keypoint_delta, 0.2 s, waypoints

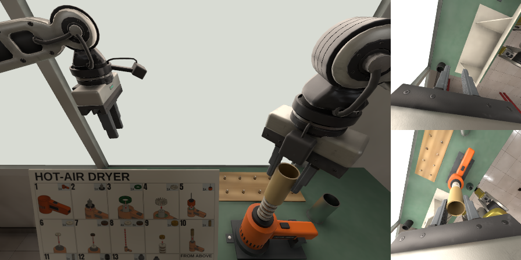R 164 244 178, 0 100 0, 64 0 -77, 36. L -198 233 311, 0 100 0, 8 0 -100, 28. Base. Head 9 37. Camera 1364, 0 61 80, 100 0 0

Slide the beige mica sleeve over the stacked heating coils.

R500514500520500500480500500 L499501500502500500502499500 B500500500
